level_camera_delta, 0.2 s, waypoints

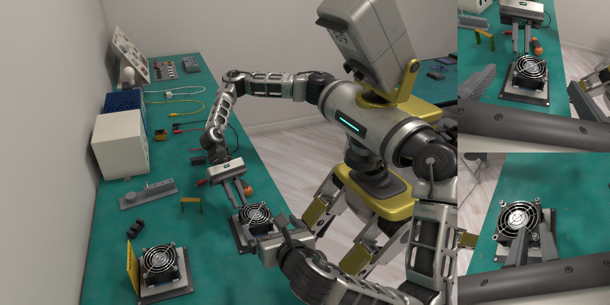R 9 608 585, 37 56 -74, -90 0 -44, 18. L 79 557 459, -23 37 90, 97 0 25, 110. Base. Camera 694, -2 59 81, 100 3 0

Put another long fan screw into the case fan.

R500500500500502500496 L500500500500500500500 B500500500
